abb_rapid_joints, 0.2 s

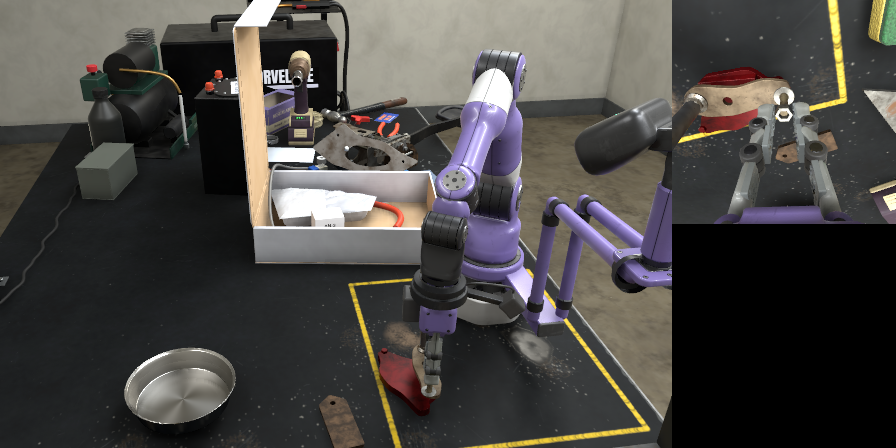R joints -57 16 110 0 54 70, 168 254 86, 0 0 -100, 24 97 0, 15. Camera 385 883 658, -12 -87 -48, -99 14 0
MoveAbsJ [-56.7,16.3,110.0,0.2,53.7,70.1], vmax, fine, tool0;
g_MoveTo 14.6;

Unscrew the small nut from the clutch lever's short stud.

MoveAbsJ [-56.7,16.3,110.0,0.2,53.6,54.7], vmax, fine, tool0;
g_MoveTo 24.7;
